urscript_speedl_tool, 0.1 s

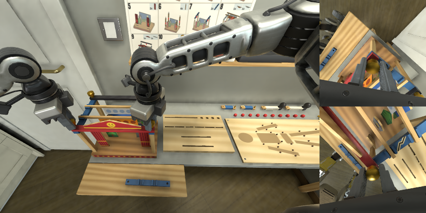R -29 341 240, 0 100 0, 44 0 90, 26. L -299 341 243, 0 100 0, -45 0 89, 26. Base. Head -7 47. Camera 593, 0 73 68, 100 0 0

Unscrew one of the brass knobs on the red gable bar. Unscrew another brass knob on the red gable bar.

speedl(in_tool([0.000, 0.000, 0.000, 0.00, 0.00, 0.00]), a=5) # right
rq_move(209) # right
speedl(in_tool([0.000, 0.000, 0.000, 0.00, 0.00, 0.00]), a=5) # left
rq_move(209) # left
set_base([0.000, 0.000, 0.00])
set_head([0.00, 0.00])
